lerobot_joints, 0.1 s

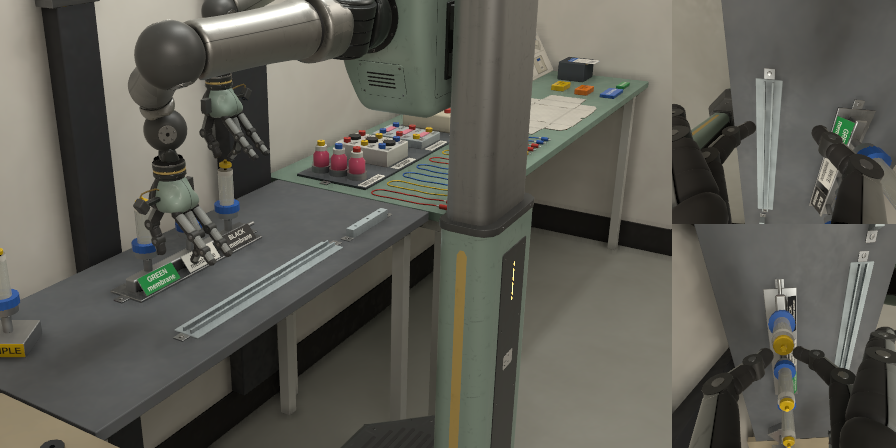R joints 101 -2 -111 84 -70 14 -5, 498 63 225, -3 0 -100, -100 -2 3, 22, tips 0 -22 145, 23 98 133, 0 18 147, -23 101 131. L joints 102 83 -126 126 -71 -12 -50, 329 408 151, -3 1 -100, 100 0 -3, 65, tips 0 42 145, 23 -103 129, 0 -41 147, -23 -103 129. Torso joints 794. Base. Camera -738 1492 806, 51 -77 -38, -84 -55 -1
{"right_j1.pos": 100.8, "right_j2.pos": -1.8, "right_j3.pos": -111.1, "right_j4.pos": 83.9, "right_j5.pos": -69.9, "right_j6.pos": 14.4, "right_j7.pos": -5.4, "right_grip.pos": 17, "right_thumb_x.pos": 0.0, "right_thumb_y.pos": -21.6, "right_thumb_z.pos": 144.8, "right_index_x.pos": 23.0, "right_index_y.pos": 97.7, "right_index_z.pos": 133.4, "right_middle_x.pos": 0.0, "right_middle_y.pos": 17.8, "right_middle_z.pos": 147.0, "right_ring_x.pos": -23.0, "right_ring_y.pos": 100.9, "right_ring_z.pos": 130.8, "left_j1.pos": 102.4, "left_j2.pos": 83.4, "left_j3.pos": -126.5, "left_j4.pos": 126.1, "left_j5.pos": -70.7, "left_j6.pos": -12.3, "left_j7.pos": -49.6, "left_grip.pos": 52, "left_thumb_x.pos": 0.0, "left_thumb_y.pos": 42.1, "left_thumb_z.pos": 145.0, "left_index_x.pos": 23.0, "left_index_y.pos": -102.9, "left_index_z.pos": 128.8, "left_middle_x.pos": 0.0, "left_middle_y.pos": -40.6, "left_middle_z.pos": 146.5, "left_ring_x.pos": -23.0, "left_ring_y.pos": -102.6, "left_ring_z.pos": 129.2, "t1.pos": 794.3, "forward.pos": 0.0, "left.pos": 0.0, "turn_left.pos": 0.0}

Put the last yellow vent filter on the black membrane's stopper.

{"right_j1.pos": 100.8, "right_j2.pos": -1.8, "right_j3.pos": -111.1, "right_j4.pos": 83.9, "right_j5.pos": -69.9, "right_j6.pos": 14.4, "right_j7.pos": -5.4, "right_grip.pos": 9, "right_thumb_x.pos": 0.0, "right_thumb_y.pos": -16.6, "right_thumb_z.pos": 144.8, "right_index_x.pos": 23.0, "right_index_y.pos": 102.4, "right_index_z.pos": 128.7, "right_middle_x.pos": 0.0, "right_middle_y.pos": 11.8, "right_middle_z.pos": 147.0, "right_ring_x.pos": -23.0, "right_ring_y.pos": 102.8, "right_ring_z.pos": 128.9, "left_j1.pos": 102.4, "left_j2.pos": 83.4, "left_j3.pos": -126.5, "left_j4.pos": 126.1, "left_j5.pos": -70.7, "left_j6.pos": -12.3, "left_j7.pos": -49.6, "left_grip.pos": 52, "left_thumb_x.pos": 0.0, "left_thumb_y.pos": 42.7, "left_thumb_z.pos": 144.3, "left_index_x.pos": 23.0, "left_index_y.pos": -102.8, "left_index_z.pos": 128.9, "left_middle_x.pos": 0.0, "left_middle_y.pos": -40.6, "left_middle_z.pos": 146.3, "left_ring_x.pos": -23.0, "left_ring_y.pos": -102.7, "left_ring_z.pos": 129.4, "t1.pos": 794.3, "forward.pos": 0.0, "left.pos": -0.1, "turn_left.pos": 0.0}
